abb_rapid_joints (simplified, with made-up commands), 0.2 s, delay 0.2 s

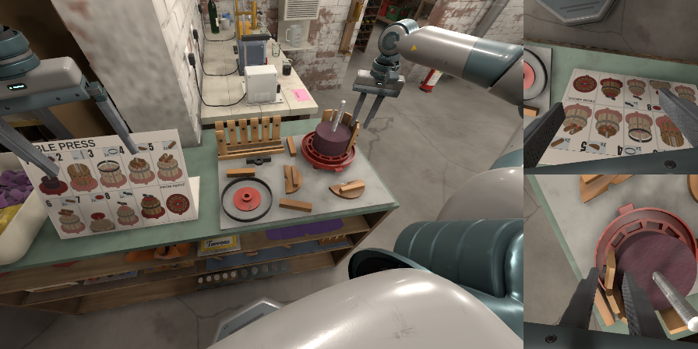R joints 118 80 -115 95 -85 92 -120, 504 -610 192, 0 0 -100, 72 69 0, 33. L joints 112 35 -88 111 -68 97 -103, 520 142 334, 0 0 -100, 0 100 0, 128. Torso joints 669. Base. Camera 125 -36 610, 58 -28 -76, -44 -90 0
T_ROB_R: MoveAbsJ [117.9,80.4,-115.1,95.1,-85.4,91.9,-119.8], v10, fine, tool0;
T_ROB_R: g_MoveTo 32.8;
T_ROB_L: MoveAbsJ [111.8,35.5,-88.1,110.8,-68.2,97.0,-103.0], v10, fine, tool0;
T_ROB_L: g_MoveTo 128.0;
Set_torso [668.8];
Set_base [0.0,0.0,0.0];

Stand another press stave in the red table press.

T_ROB_R: MoveAbsJ [120.9,77.5,-111.2,104.6,-81.6,96.8,-99.6], v300, fine, tool0;
Set_base [-0.1,-0.1,0.0];
